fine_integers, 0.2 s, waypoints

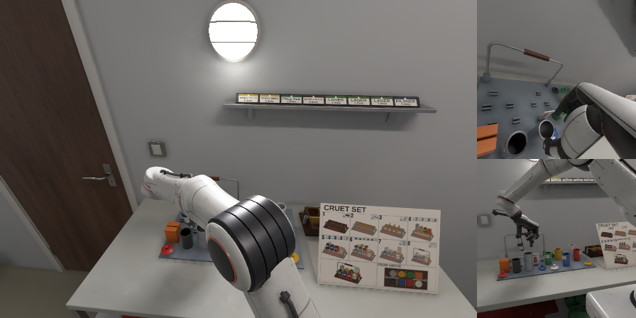R 619 366 166, -1 -1 -100, 74 -67 0, 37, tips 21 26 177, 22 106 178, 9 62 106, -14 57 94, -30 55 84. Base. Camera 32 166 784, 87 7 -49, 8 -100 0
61868,36632,16630,28657,12680,-161,3686,2128,2595,17661,2168,10625,17815,883,6196,10555,-1374,5686,9386,-3044,5547,8450,0,0,0

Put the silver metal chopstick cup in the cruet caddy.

61730,36628,15745,28671,12765,-234,3720,2138,2627,17659,2160,10628,17812,948,6207,10533,-1373,5678,9382,-3020,5504,8410,18,-8,5
